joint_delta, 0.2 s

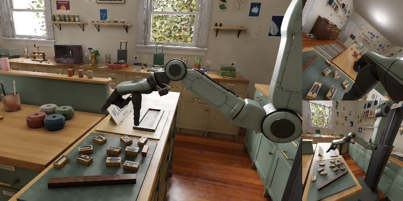R joints 9 -7 125 10 -61 -13, 577 -23 1033, 34 -1 -94, 94 6 34, 80, tips 20 -13 147, 20 120 150, 8 53 94, -13 49 83. Torso joints 779. Base. Camera 331 595 1305, 20 -93 -31, -97 -22 4

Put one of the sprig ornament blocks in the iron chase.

R498498500493502511498t500502500i499499500m500500496r500499497 B500500500
